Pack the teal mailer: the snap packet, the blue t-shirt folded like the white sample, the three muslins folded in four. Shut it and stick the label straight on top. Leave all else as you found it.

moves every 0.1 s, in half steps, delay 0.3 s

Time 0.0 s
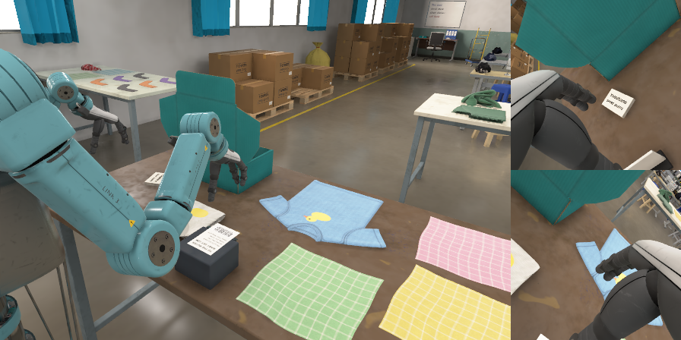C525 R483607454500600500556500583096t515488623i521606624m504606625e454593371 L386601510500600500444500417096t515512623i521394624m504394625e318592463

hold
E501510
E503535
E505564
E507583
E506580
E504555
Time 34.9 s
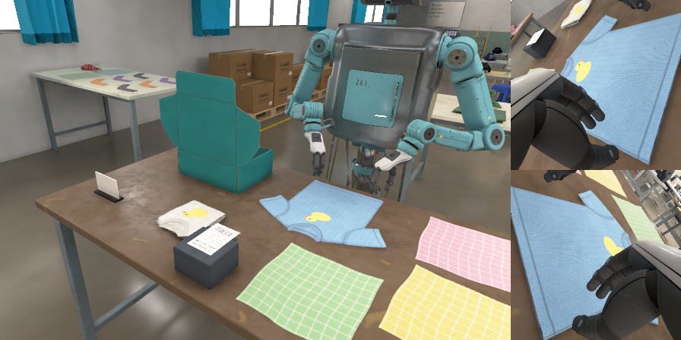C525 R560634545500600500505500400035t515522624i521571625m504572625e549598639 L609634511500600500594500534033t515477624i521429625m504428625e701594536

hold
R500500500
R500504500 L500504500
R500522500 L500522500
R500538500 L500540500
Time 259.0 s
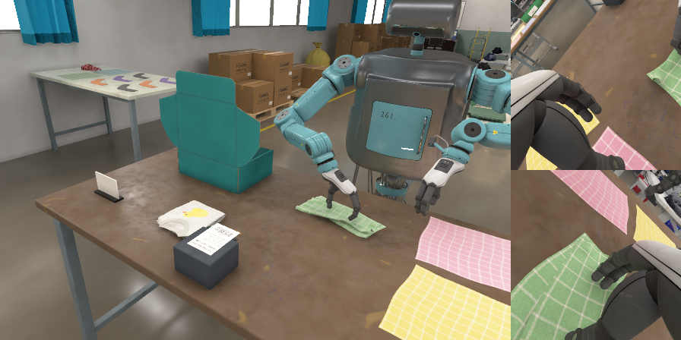C525 R572643490501600500570499429070t515505624i521589625m504589625e535598574 L622620460500600501576500565060t515490624i521416625m504416625e713568460

R494516506
R496516505
R498510501
R499506498
R500504500
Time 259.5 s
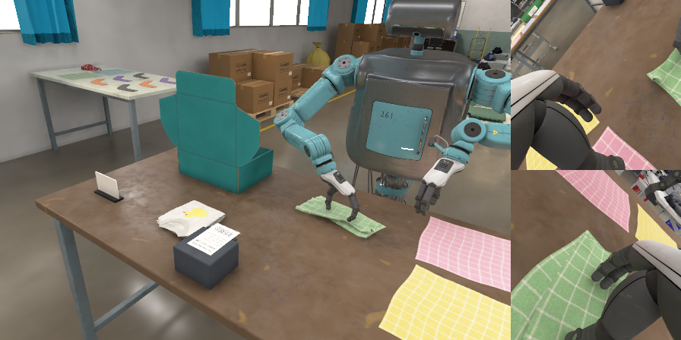C525 R571646491501600500570499429070t515505624i521589625m504589625e535599575 L622620460500600501576500565060t515490624i521416625m504416625e713568460

R500504500
hold
Rm500501500 L500500500
hold
Rt500504500i500497500m500497500
Rt500506500i500495500m500495500
Ri500495500
Rt500506500i500495500m500495500
Rt500505500i500495500m500495500
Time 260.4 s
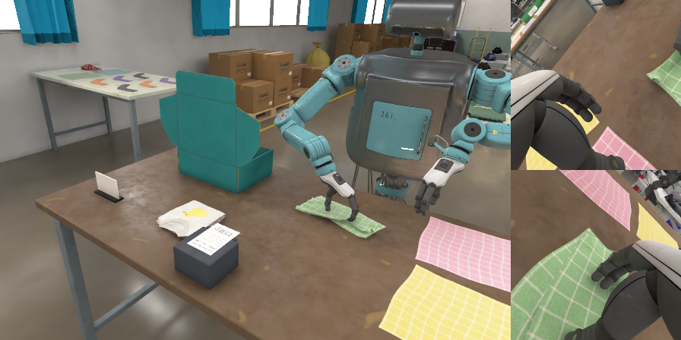C525 R571646491501600500570499429069t515504624i521589625m504589625e535599575 L622620460500600501576500565060t515490624i521416625m504416625e713568460

Rt500505500i500495500m500495500
Rt500505500i500495500m500495500
Rt500505500i500495500m500496500
Rt500505500i500495500m500496500
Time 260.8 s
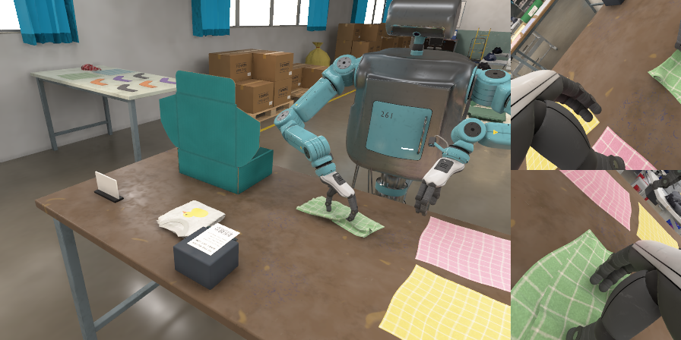C525 R571646491501600500570499429059t515509624i521583625m504583625e535599575 L622620460500600501576500565060t515490624i521416625m504416625e713568460

Rt500505500i500495500m500496500
Rt500505500i500495500m500496500
Rt500505500i500495500m500496500
Rt500505500i500495500m500496500
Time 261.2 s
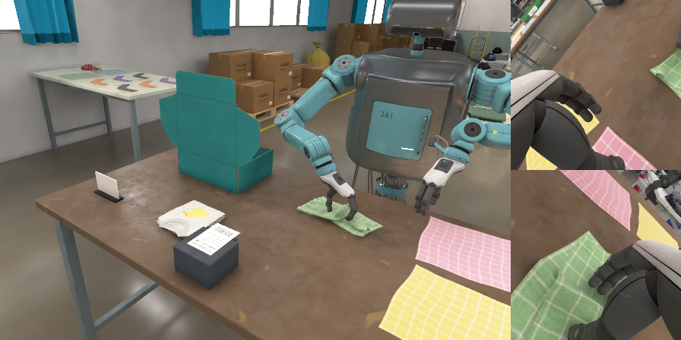C525 R571646491501600500570499429050t515512624i521577625m504578625e535599575 L622620460500600501576500565060t515490624i521416625m504416625e713568460

Rt500505500i500495500m500496500
Rt500505500i500495500m500496500
Rt500505500i500495500m500496500
Rt500505500i500495500m500496500
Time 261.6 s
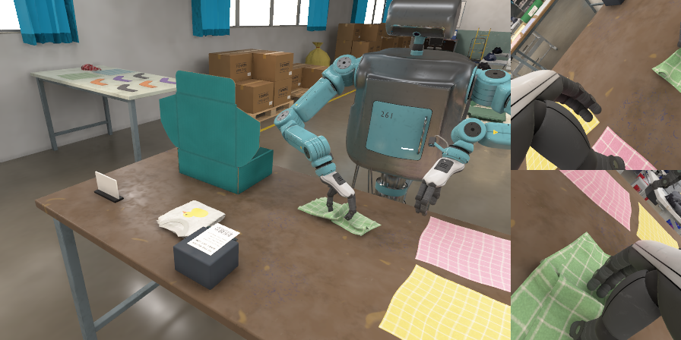C525 R571646491501600500570499429041t515516624i521572625m504573625e535599575 L622620460500600501576500565060t515490624i521416625m504416625e713568460

Rt500505500i500495500m500496501
Rt500505500i500494500m500496501
Rt500505500i500494500m500496500
Rt500505500i500494500m500495500
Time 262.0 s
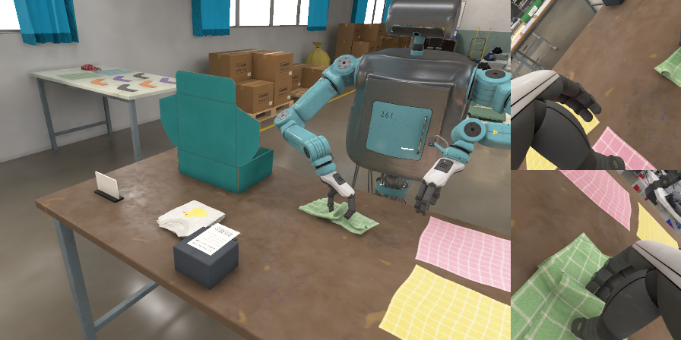C525 R571646491501600500570499429032t515520624i521567626m504568625e535599575 L622620460500600501576500565060t515490624i521416625m504416625e713568460

Rt500506500i500494500m500495500
Rt500506500i500494500m500495500
Rt500506500i500493500m500495500
Rt500506500i500493500m500495500
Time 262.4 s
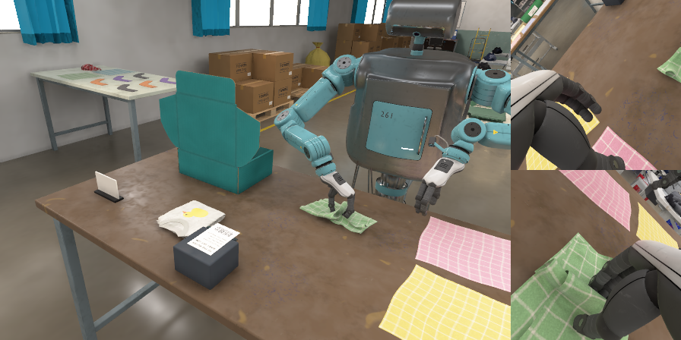C525 R571646491501600500570499429023t515524625i521560626m504563625e535599575 L622620460500600501576500565060t515490624i521416625m504416625e713568460

Rt500506500i500492499m500495500
Rt500507500i500493498m500494500
Rt500507500m500494500
Rt501503499m500494499
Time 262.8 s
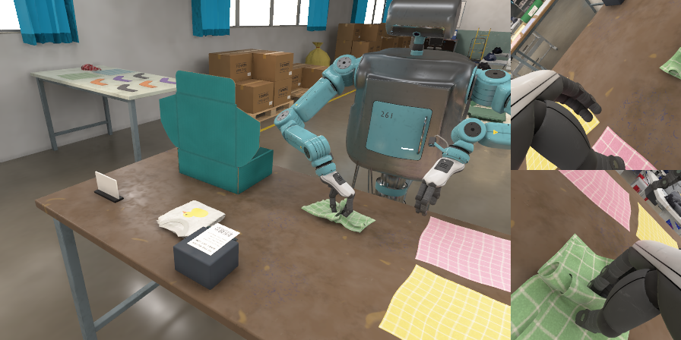C525 R571646491501600500570499429010t515530625i521554626m504557626e535599575 L622620460500600501576500565060t515490624i521416625m504416625e713568460

Rt501506498i499498499m500498499
Rt501512497i499494498m500497498
Rt502518495i498491496m500496497
Rt503521493i498489495m500494497
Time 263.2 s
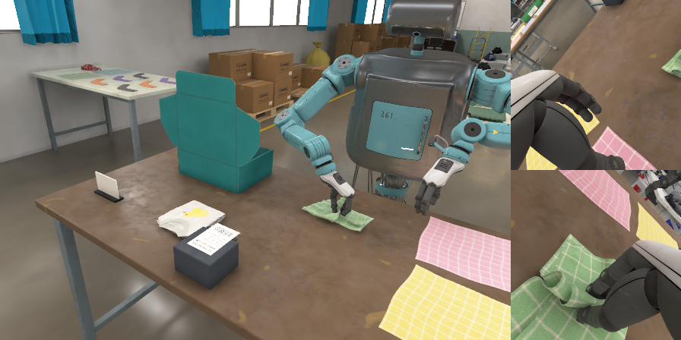C525 R571646491501600500570499429002t514533626i522549625m504551626e535599575 L622620460500600501576500565060t515490624i521416625m504416625e713568460

hold
hold
Ri502487495
hold
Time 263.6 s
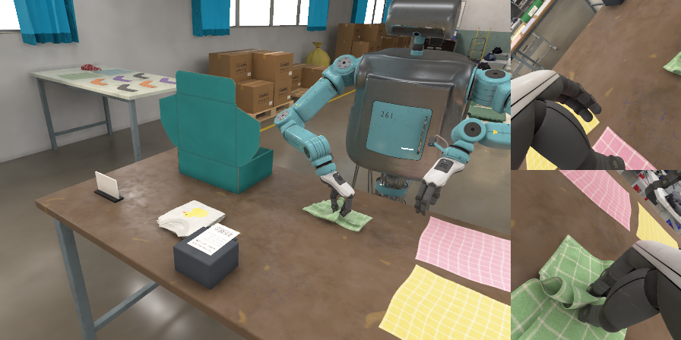C525 R571646491501600500570499429000t513535625i520549625m504550625e535599575 L622620460500600501576500565060t515490624i521416625m504416625e713568460

hold
hold
hold
R501490502
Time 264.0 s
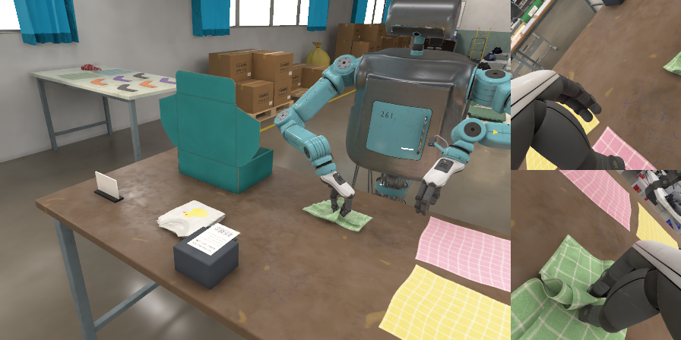C525 R571646491501600500570499429000t514535625i521549625m504550625e535599575 L622620460500600501576500565060t515490624i521416625m504416625e713568460

R501474502
R498454501
R498442504
R497438507
R498436508e479472497
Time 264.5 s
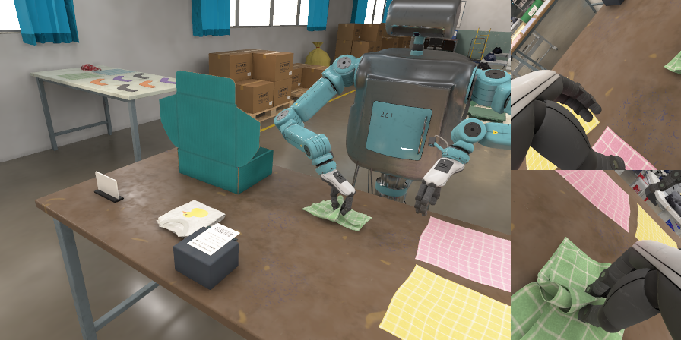C525 R571644491501600500570500429000t514535625i522548625m504550625e534598575 L622620460500600501576500565060t515490624i521416625m504416625e713568460

R495440513499496498500
R491444518498494497500
R489446522498494497500
R490446524498494497500
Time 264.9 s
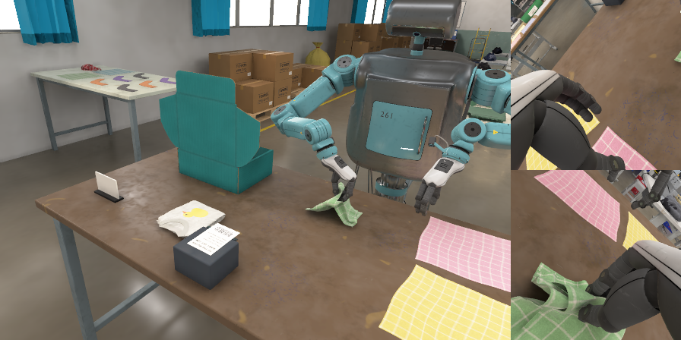C525 R571631492501600500570499429000t514535625i522548625m504550625e531593575 L622620460500600501576500565060t515490624i521416625m504416625e713568460

R490446524
R485446525499496498500
R474450532498494497500
R461456543497492495500
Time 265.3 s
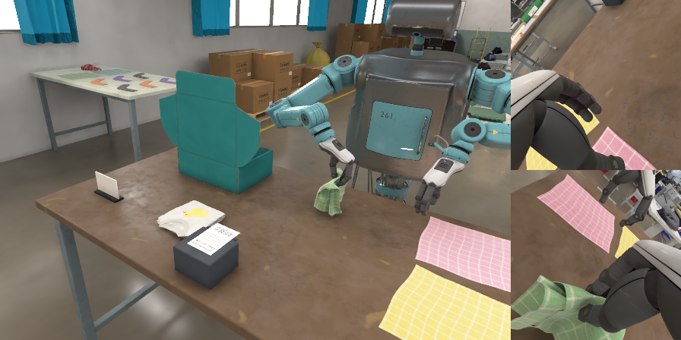C525 R569619497503600498573496432000t514535625i522548625m504550625e526589578 L622620460500600501576500565060t515490624i521416625m504416625e713568460

R455460547497492495500
R455460547497492495500
R455460547498492494500
R453460549498494494500
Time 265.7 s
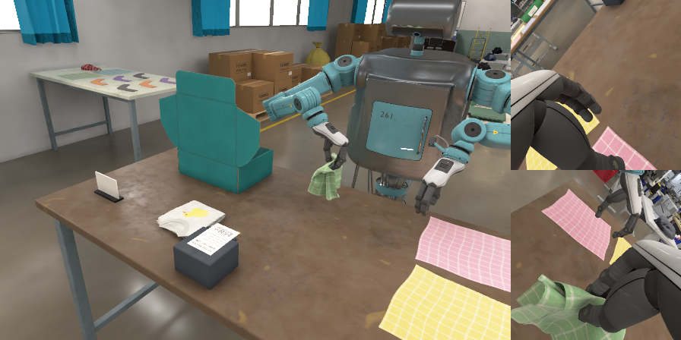C525 R564608504505600496576493435000t514535625i522548625m504550625e522584584 L622620460500600501576500565060t515490624i521416625m504416625e713568460

R453460549497494495500
R458462545497494495500
R473476528
R490492510500498500500
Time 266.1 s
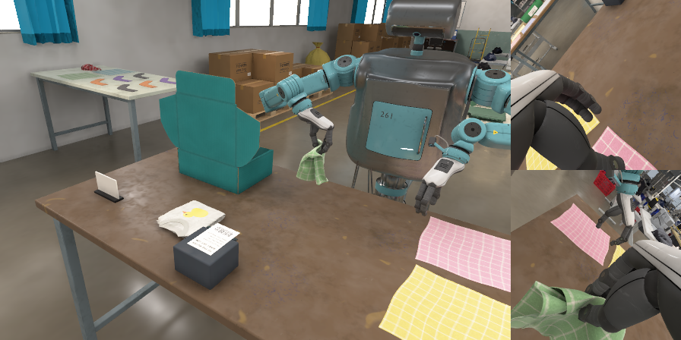C525 R554600514509599494579489439000t514535625i522548625m504550625e519579595 L622620460500600501576500565060t515490624i521416625m504416625e713568460

hold
hold
hold
hold
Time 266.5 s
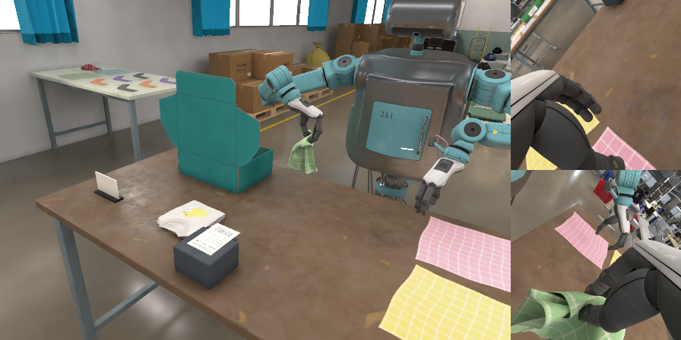C525 R548594520511599492580486442000t514535625i522548625m504550625e518575601 L622620460500600501576500565060t515490624i521416625m504416625e713568460

hold
hold
hold
hold
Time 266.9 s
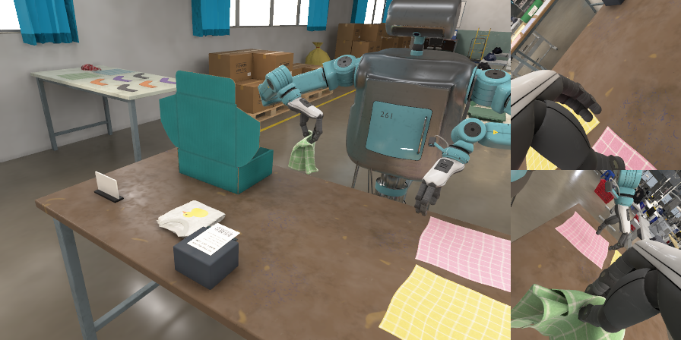C525 R548594520511599492580486442000t514535625i522548625m504550625e518576601 L622620460500600501576500565060t515490624i521416625m504416625e713568460

hold
hold
hold
hold
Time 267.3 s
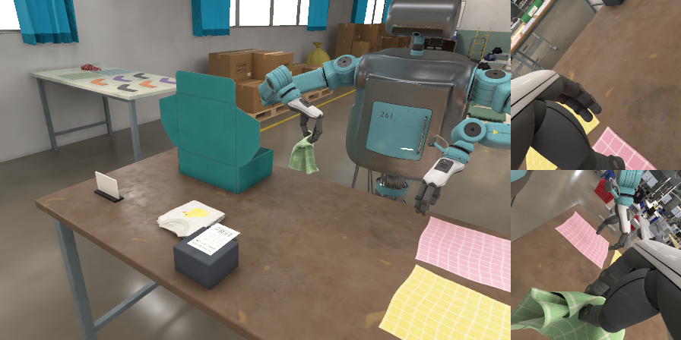C525 R548594520511599492580486442000t514535625i522548625m504550625e517576601 L622620460500600501576500565060t515490624i521416625m504416625e713568460

hold
hold
B500498500
B500489500
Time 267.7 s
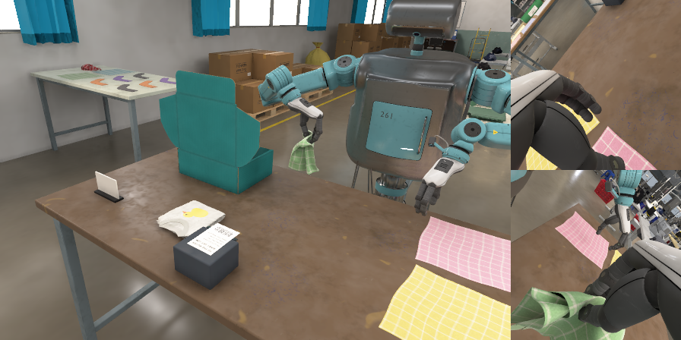C525 R548594520511599492580486442000t514535625i522548625m504550625e518576601 L622620460500600501576500565060t515490624i521416625m504416625e713568460

B500474500
B500460500
B500452500
B500452500
B500460500
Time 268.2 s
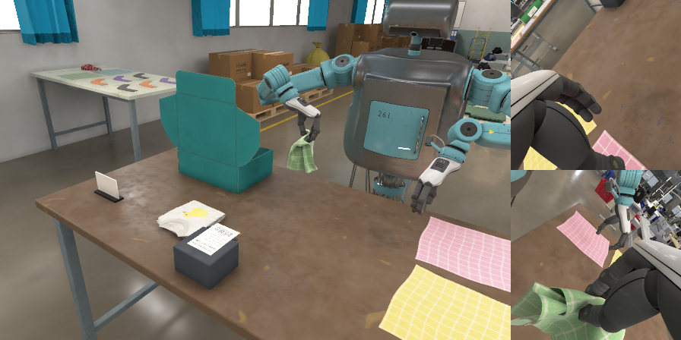C525 R545594522511599492580487442000t514535625i522548625m504550625e513576604 L618620462500600501576500565060t515490624i521416625m504416625e709568463

B500474500
hold
hold
hold
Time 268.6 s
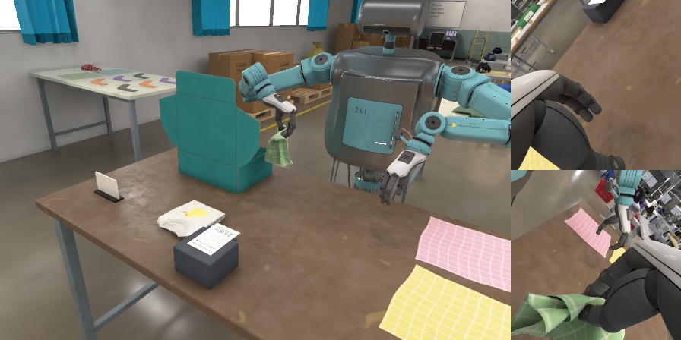C525 R527595534511599492580486442000t514535625i522548625m504550625e497576615 L601620474500600501576499565060t515490624i521416625m504416625e692568474

hold
hold
hold
hold
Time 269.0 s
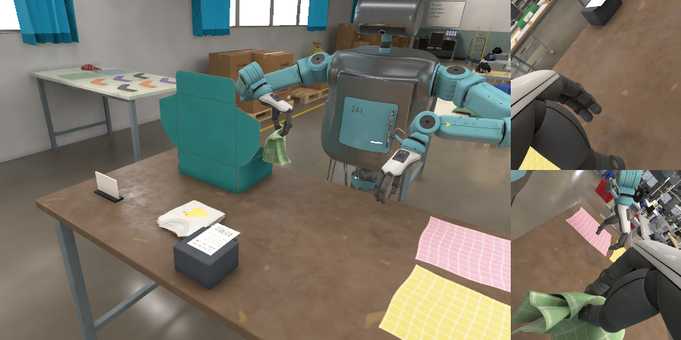C525 R526594535511599492580487442000t514535625i522548625m504550625e495576616 L600620475500600501576500565060t515490624i521416625m504416625e690568476

hold
hold
R480494513494500492500
R461488529490498485500
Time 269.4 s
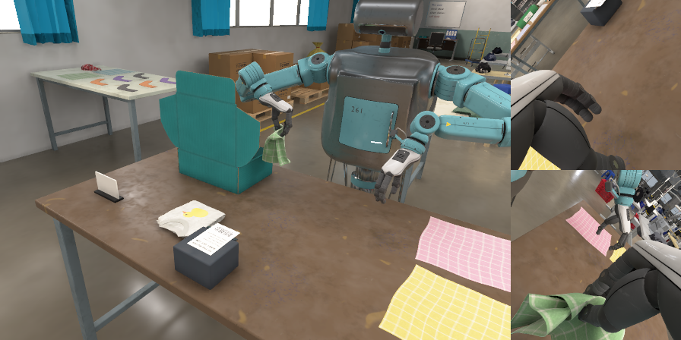C525 R526594535511599492580486442000t514535625i522548625m504550625e495576616 L599620475500600501576500565060t515490624i521416625m504416625e690568476

R453484537488498482500
R451486535488498482500
R453486534486500483500
R451488535486500483500
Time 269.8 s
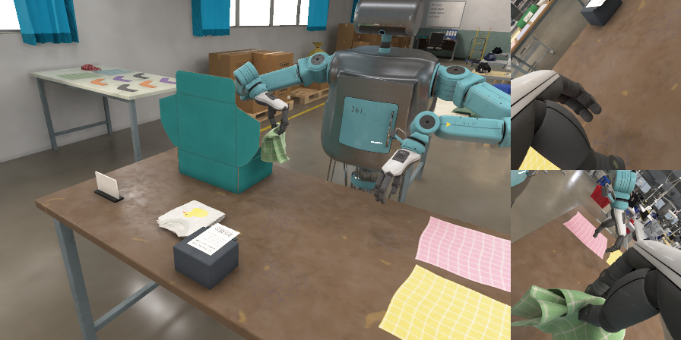C525 R522593538516598489580480443000t514535625i522548625m504550625e495575621 L599620475500600501576500565060t515490624i521416625m504416625e690568476

R445496540487500480500
R437508543487498480500
R431514544487498480500
R432514546487500480500
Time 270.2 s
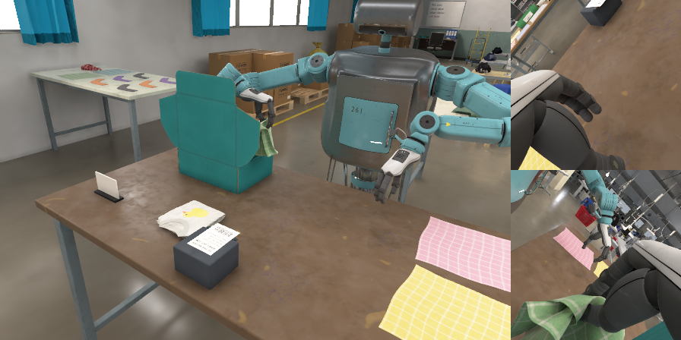C525 R512590545529593479576464446000t514535625i522548625m504550625e496573631 L599620475500600501576500565060t515490624i521416625m504416625e690568476

R434514545487500480500t503519494e503506501
R439518541488500482500
R459536528492500488500
R482554512
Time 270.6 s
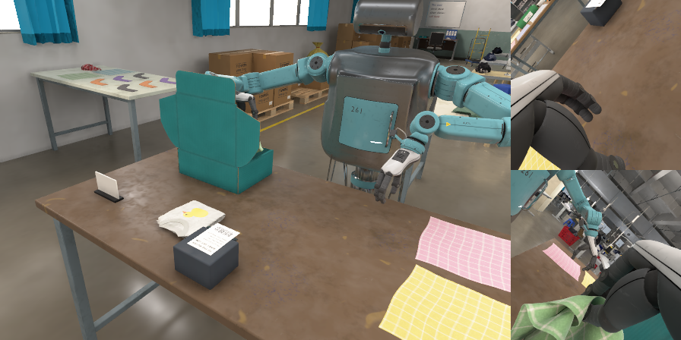C525 R498592554543585469570447451000t514535625i522548625m504550625e498574635 L599620475500600501576500565060t515490624i521416625m504416625e690568476

R493564504
R495564503503498501500
R495564503
R495558503
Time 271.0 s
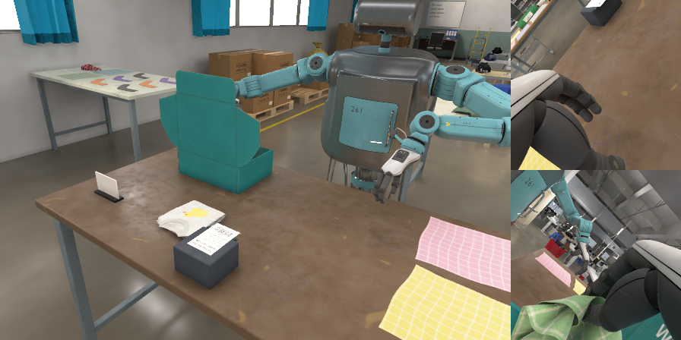C525 R490599561550578464564438455000t513535625i522548625m504550625e498577633 L599620475500600501576500565060t515490624i521416625m504416625e690568476

R497536502
hold
hold
hold
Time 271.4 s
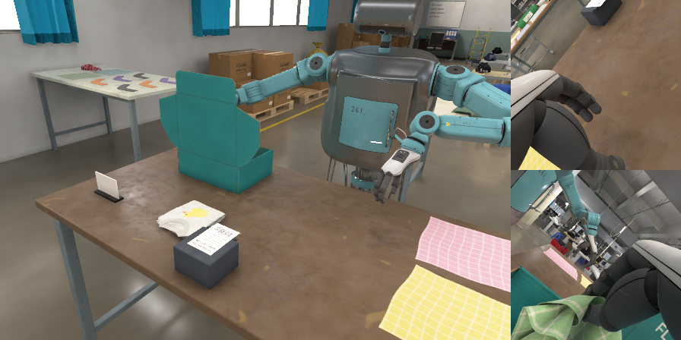C525 R488612561551579465564438455000t513535625i522548625m504550625e500583630 L599620475500600501576500565060t515490624i521416625m504416625e690568476

hold
hold
hold
R498502501
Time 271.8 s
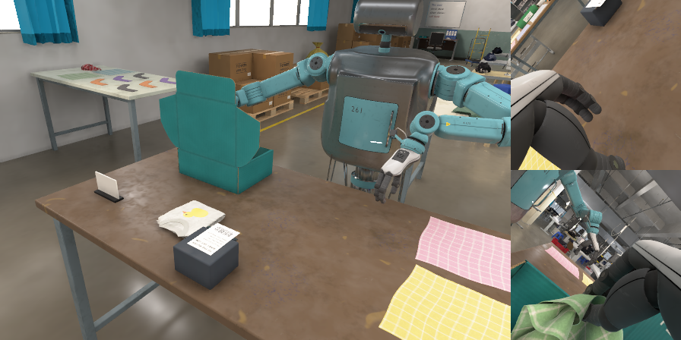C525 R488613561551579465565438455000t513535625i522548625m504550625e500583629 L599620475500600501576500565060t515490624i521416625m504416625e690568476

R488510508501500502500
R480518513502500503500
R475522517503500505500
R475524517503500505500
R477522516504500507500
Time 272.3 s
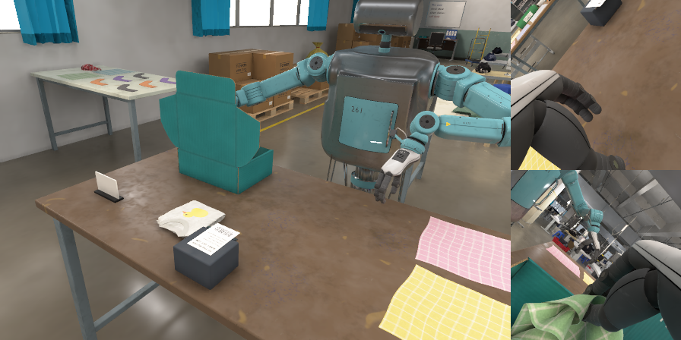C525 R487615563550579465565439455000t513535625i522548625m504550625e500583629 L599620475500600501576500565060t515490624i521416625m504416625e690568476

R477522516506500508500
R477522516507500510500
R478522515507500510500
R478522515507500510500
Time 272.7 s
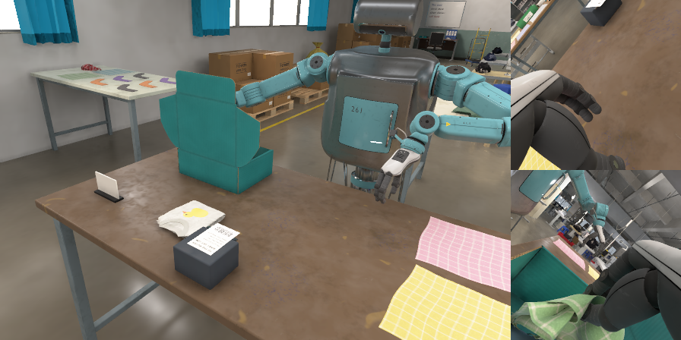C525 R481620566546582467568443453000t513535625i522548625m504550625e499583626 L599620475500600501576500565060t515490624i521416625m504416625e690568476

R479520512507500510500
R488514508504500507500
R497504502502500503500
hold
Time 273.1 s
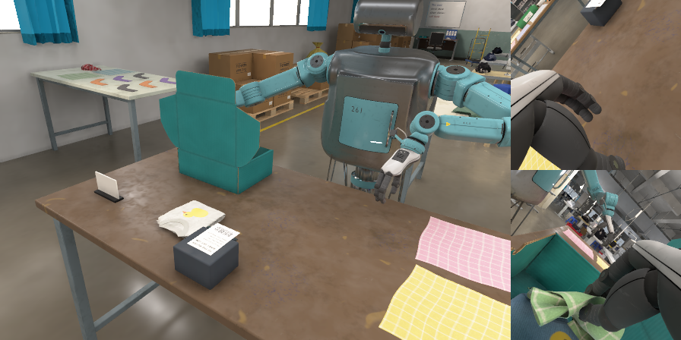C525 R476625569541587471571450450000t513535625i522548625m504550625e498582623 L599620475500600501576500565060t515490624i521416625m504416625e690568476

R500500500
hold
hold
hold
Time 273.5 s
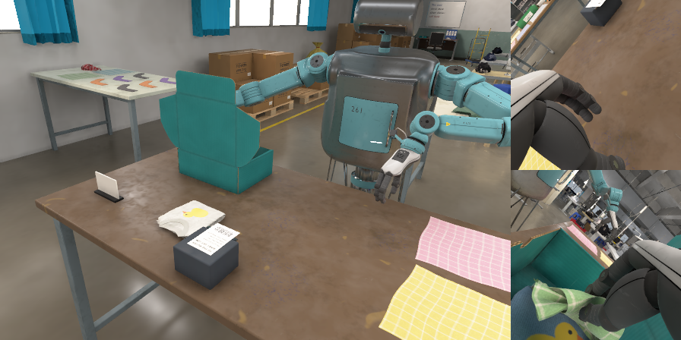C525 R475626570539588473572453450000t513535625i522548625m504550625e498582622 L599620475500600501576500565060t515490624i521416625m504416625e690568476

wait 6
R490514507507500510500
R480528513513500520500
R478532515516500523500
R482530512516500523500
R485528510518500524500e496488519
R488524508517500522500
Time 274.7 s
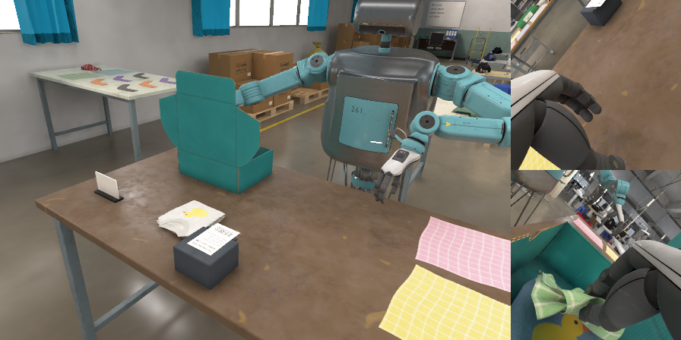C525 R473629572532592477575460448000t513535625i522548625m504550625e498581623 L599620475500600501576500565060t515490624i521416625m504416625e690568476

R492514503509500513500
hold
R500500500
hold
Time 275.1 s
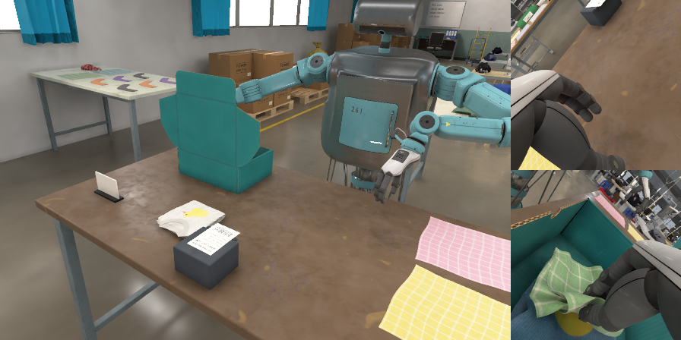C525 R469635574516598489580480444000t513535625i522548625m504550625e497579626 L599620475500600501576500565060t515490624i521416625m504416625e690568476

hold
hold
R498500501504500507500i498490496
R497500502508500512500t503511497i498498499m500501499
R497498502510500515500t502498499i499512501m500512500
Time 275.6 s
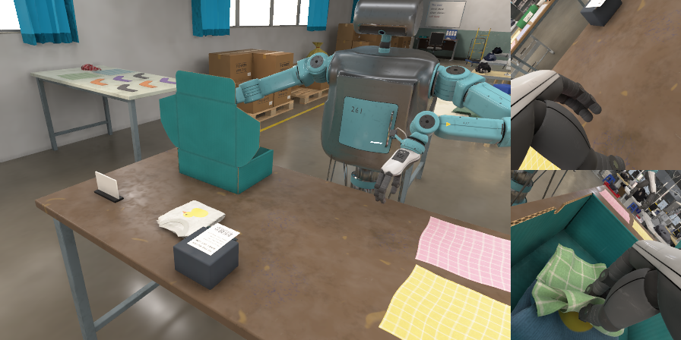C525 R469636574515598490581482444000t513535625i522548625m504550625e497579626 L599620475500600501576500565060t515490624i521416625m504416625e690568476

R497498502509500513500t502490500i499519502m500514500
R497498502509500513500t502487500i500521500m500516500
R497500502509500513500i500514499
R497500502510500515500i500506499
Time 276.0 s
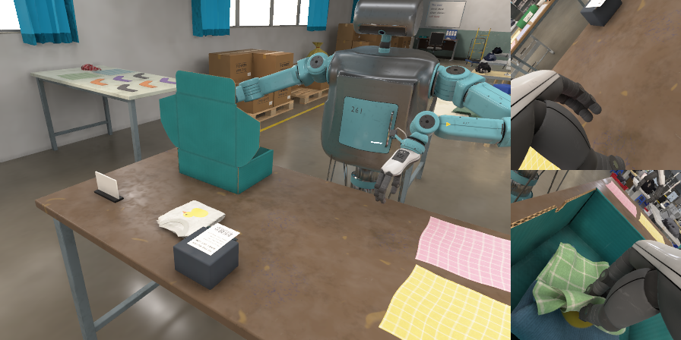C525 R468636575508600495582491443000t514537624i521550626m504553625e497578629 L599620475500600501576500565060t515490624i521416625m504416625e690568476

R497498502510500515500t500499500
R497498502509500513500
R495500503509500513500i500499500
R492500506509500513500
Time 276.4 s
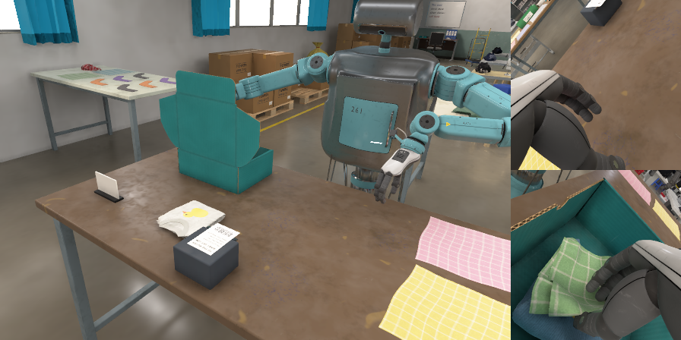C525 R467635576497600502582503443030t515524624i521570625m504569625e497576632 L599620475500600501576500565060t515490624i521416625m504416625e690568476

R488498508508500512500
R487496509508500512500
R487496509508502512500
R487496509508500512500
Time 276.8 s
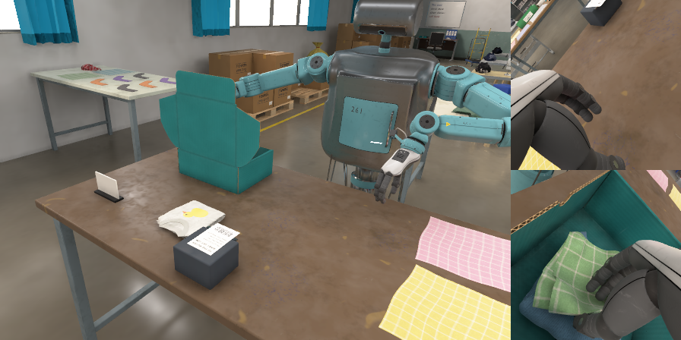C525 R465635577487599509581515444030t515524624i521569625m504569625e497574633 L599620475500600501576500565060t515490624i521416625m504416625e690568476

R487496509508500512500
R487498509510500510500
R488492508507500510500
R497462502498500497500
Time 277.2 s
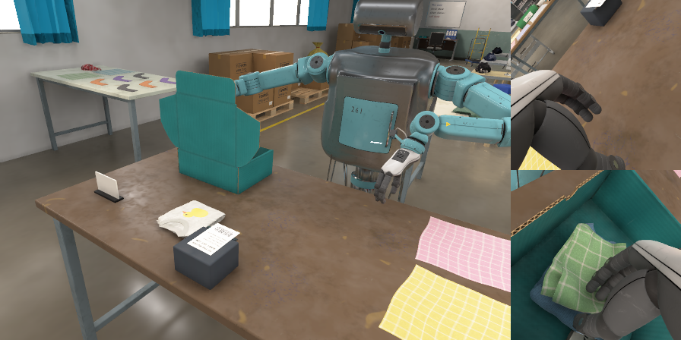C525 R462634579479597514579526445030t515524624i521569625m504569625e497572634 L599620475500600501576500565060t515490624i521416625m504416625e690568476

R503430498490502485500
R513420491485506481500
R523426487485510481500
R528430484487512480500
